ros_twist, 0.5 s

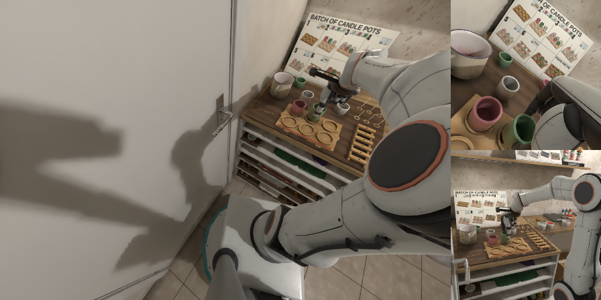R 596 -137 91, 0 0 -100, 93 -38 0, 32, tips 21 30 177, 21 103 178, 9 64 89, -14 61 80, -31 60 72. Camera 7 170 578, 50 11 -86, 21 -98 0

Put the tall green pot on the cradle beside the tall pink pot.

twist: {linear: {x: 0.000, y: -0.001, z: -0.032}, angular: {x: 0.00, y: 0.02, z: 0.00}}
gripper: {position: 0.017}
thumb: {thumb_x: -0.002, thumb_y: -0.008, thumb_z: 0.001}
index: {index_x: 0.000, index_y: 0.005, index_z: 0.001}
middle: {middle_x: 0.000, middle_y: 0.000, middle_z: 0.002}
ring: {ring_x: 0.000, ring_y: 0.000, ring_z: 0.000}
little: {little_x: 0.000, little_y: 0.000, little_z: 0.000}
